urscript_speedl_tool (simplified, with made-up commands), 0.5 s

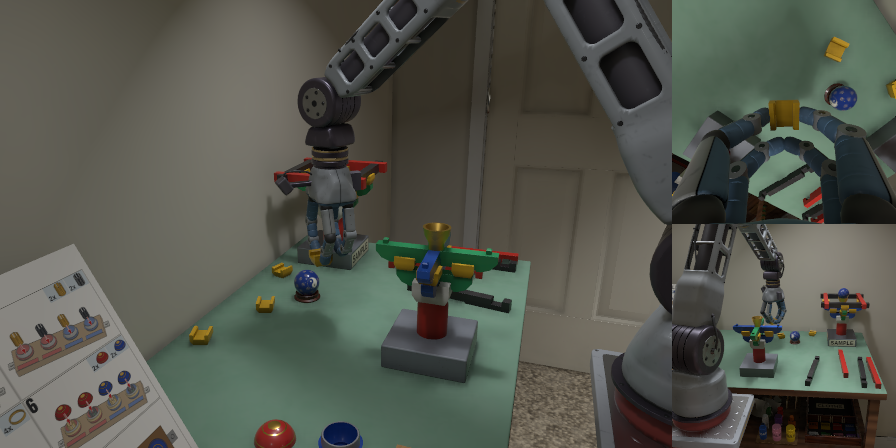R -15 340 872, -1 100 1, -36 -1 93, 26, tips 18 -20 147, 18 22 147, -18 6 143, -18 -6 142. Base. Camera 1263, -1 32 95, 100 2 0

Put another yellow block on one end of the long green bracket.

speedl(in_tool([-0.050, -0.069, -0.096, 0.00, 0.00, -0.71]), a=5)
rq_move(232)
set_thumb([0.000, 0.000, 0.000])
set_index([0.000, 0.000, 0.000])
set_middle([0.000, 0.000, 0.000])
set_ring([0.000, 0.000, 0.000])
set_base([0.000, 0.000, 0.000])
